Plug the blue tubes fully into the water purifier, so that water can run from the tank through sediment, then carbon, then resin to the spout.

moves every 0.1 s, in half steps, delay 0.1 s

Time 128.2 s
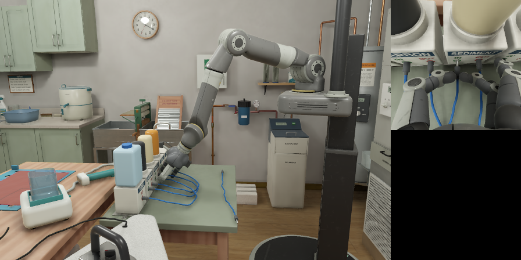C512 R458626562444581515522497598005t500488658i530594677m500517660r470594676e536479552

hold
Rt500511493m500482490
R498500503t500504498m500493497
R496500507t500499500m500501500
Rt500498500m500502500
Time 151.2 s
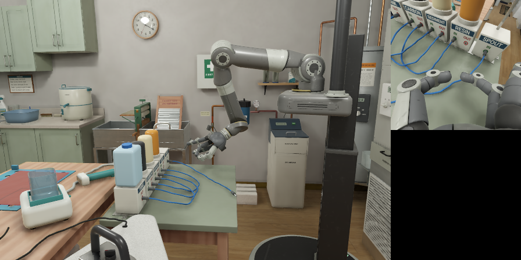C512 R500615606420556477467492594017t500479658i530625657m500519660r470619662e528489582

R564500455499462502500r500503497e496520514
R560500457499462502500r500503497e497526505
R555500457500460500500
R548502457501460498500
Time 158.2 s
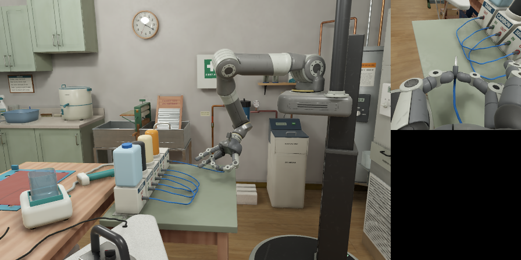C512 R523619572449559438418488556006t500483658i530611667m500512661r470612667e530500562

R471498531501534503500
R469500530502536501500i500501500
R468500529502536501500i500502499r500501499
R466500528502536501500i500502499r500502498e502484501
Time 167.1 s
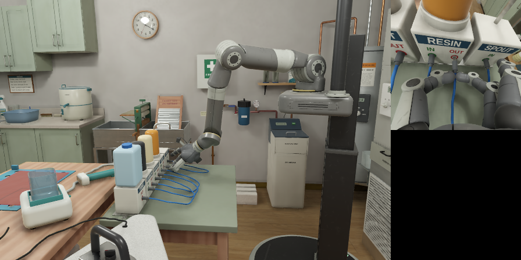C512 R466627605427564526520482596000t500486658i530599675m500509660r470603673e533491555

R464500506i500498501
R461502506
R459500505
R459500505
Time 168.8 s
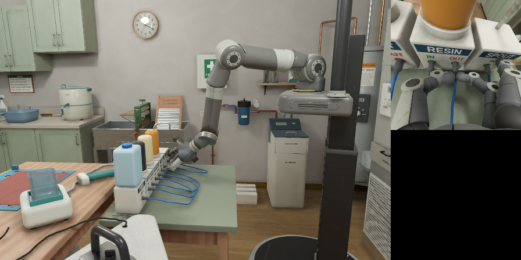C512 R462626605428564527520483596001t500487656i530597676m500510660r470603673e532491556

R465500504
R464502506
hold
hold
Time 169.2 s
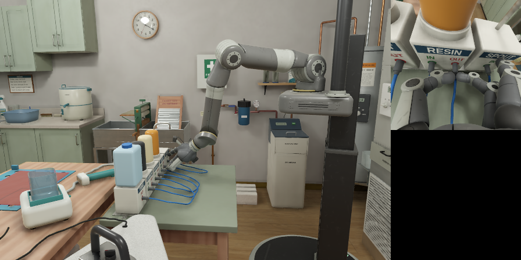C512 R462626605428564527520483596001t500487656i530597676m500510660r470603673e532491556

hold
R464500506501504503500
R462500504501508503500e503514483
R462500504501506503500
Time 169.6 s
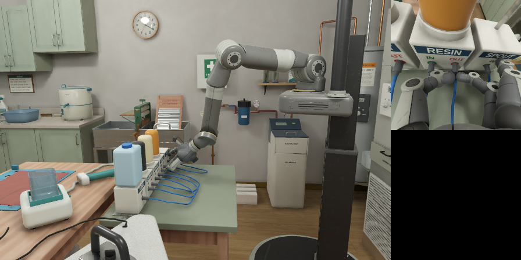C512 R462626605429564529523482596001t500487656i530597676m500511660r470603673e533491554

R459502505501504503500
hold
hold
hold
R482502503t500511495i500502499m500480488r500503498
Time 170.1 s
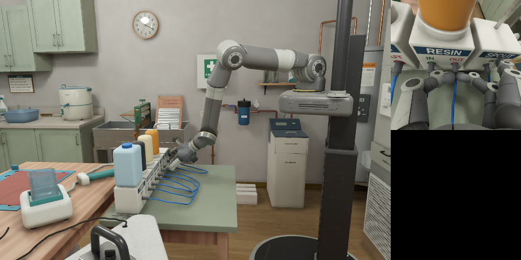C512 R462626605429564529523482596001t500487656i530597676m500511660r470603673e533491554

R497500501t500498500i500513493m500497496r500513491
R502496501t500483501i500517490m500517500r500520485
R501488498498504499500t500481502i500523484m500519500r500517487
R500470486495504497500t500478502i500517487m500525502
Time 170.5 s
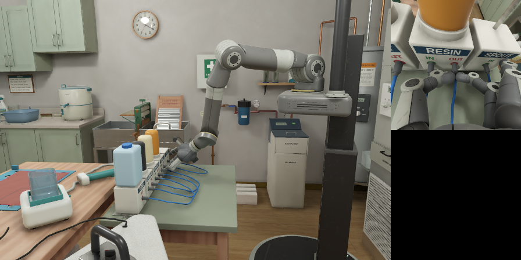C512 R462626605428563529523482596003t500485656i530607670m500511658r470611668e533491553

R500458467493504493500t500478502m500514501
R501458446495504490500t500485502i500505495r500503497e527448465
R506460430496502491500t500495501i500502498e536452447
R522450443500498496500t500501501r500504497
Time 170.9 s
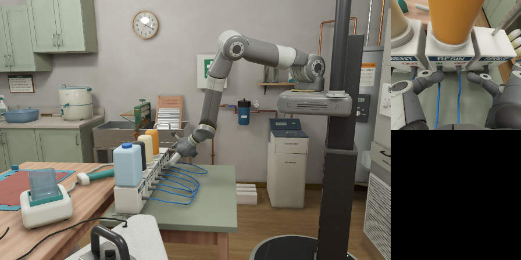C512 R463618598432568528525486596049t500461658i530624658m500534660r470617664e536480551

R542440467503494502500t500504499
R564448488504486509500
R577462494500478514500r500505496e508468514
R579476495497472517500r500505496e493486526
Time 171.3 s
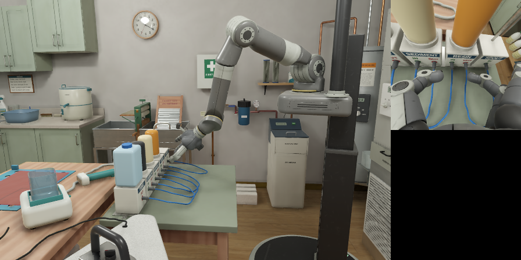C512 R472606590430567525520484597049t500462658i530625657m500534660r470619662e543468545

R577482494495472516500r500505496
R565488494494476513500
R548492495494482510500
R527498498497490505500
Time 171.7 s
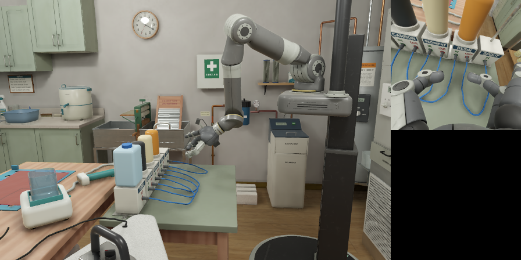C512 R488601588420559509502488599048t500463658i530625657m500534660r470624658e542467551

hold
hold
hold
hold
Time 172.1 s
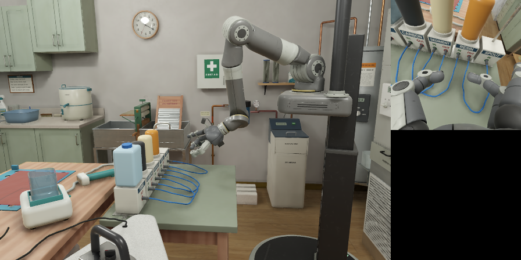C512 R491601587418557505498489599048t500463658i530625657m500534660r470625657e540468553

hold
hold
hold
hold
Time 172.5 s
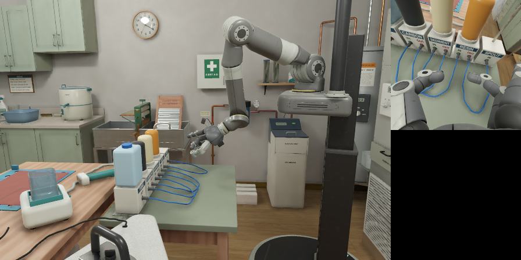C512 R491601587418557505498489599048t500463658i530625657m500534660r470625657e540468553

hold
hold
hold
hold
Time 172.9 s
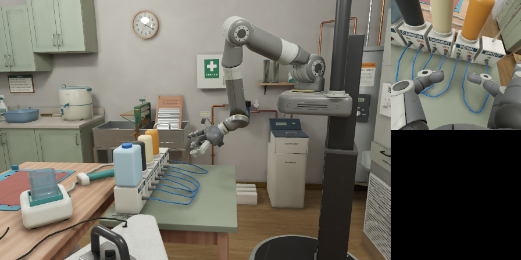C512 R491601587418557505498489599048t500463658i530625657m500534660r470625657e540468553

done
